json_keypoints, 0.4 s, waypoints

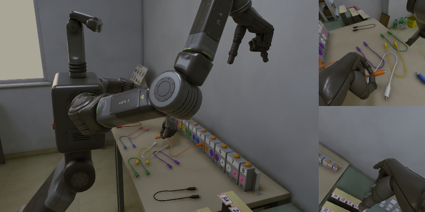R 451 -404 571, 0 0 -100, 100 0 0, 72, tips 15 -12 123, 15 106 124, 6 44 74, -10 40 66, -21 39 60. L 421 223 58, -45 5 -89, 7 100 2, 0, tips 18 -38 106, 19 -55 108, 6 -45 63, -10 -43 56, -22 -41 51. Base. Camera -16 -982 652, 32 90 -30, 94 -33 1
{"right": {"points": [450.7, -403.9, 690.6, 405.1, -403.9, 570.5, 496.9, -403.9, 570.7], "thumb": [15.1, -12.3, 123.0], "index": [15.3, 105.5, 123.8], "middle": [6.1, 43.6, 74.5], "ring": [-9.6, 40.0, 66.3], "little": [-21.0, 39.4, 60.0]}, "left": {"points": [475.5, 217.3, 164.5, 421.8, 233.4, 58.0, 420.4, 213.4, 57.5], "thumb": [17.8, -38.3, 106.0], "index": [18.6, -55.2, 108.0], "middle": [6.5, -44.9, 63.0], "ring": [-10.3, -43.2, 56.3], "little": [-22.1, -41.4, 51.1]}, "base": [0.0, 0.0, 0.000]}

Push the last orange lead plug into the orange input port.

{"right": {"points": [450.5, -403.9, 690.6, 405.1, -404.0, 570.5, 496.8, -404.0, 570.8], "thumb": [14.9, -12.0, 123.1], "index": [15.4, 105.7, 124.1], "middle": [6.3, 43.2, 75.1], "ring": [-9.4, 40.3, 67.1], "little": [-20.9, 39.5, 60.0]}, "left": {"points": [470.6, 210.8, 169.8, 417.8, 196.3, 62.6, 427.5, 178.8, 62.0], "thumb": [18.6, -45.9, 101.9], "index": [20.0, -47.4, 103.9], "middle": [6.5, -44.9, 62.8], "ring": [-10.4, -43.5, 56.1], "little": [-21.8, -41.4, 51.0]}, "base": [0.1, 0.0, 0.000]}
